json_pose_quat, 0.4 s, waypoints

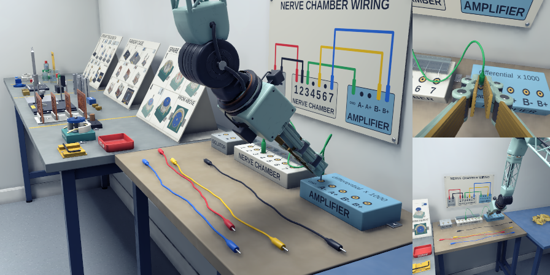R 957 77 83, 74 4 -68, 3 -100 -2, 10. Camera 365 -687 405, 40 88 -27, 91 -41 -1
{"arm": {"position": [0.957, 0.077, 0.083], "rotation": [0.017, -0.915, -0.008, -0.402], "gripper": 0.010}}

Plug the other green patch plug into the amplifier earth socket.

{"arm": {"position": [0.957, 0.077, 0.078], "rotation": [0.017, -0.916, -0.008, -0.401], "gripper": 0.000}}
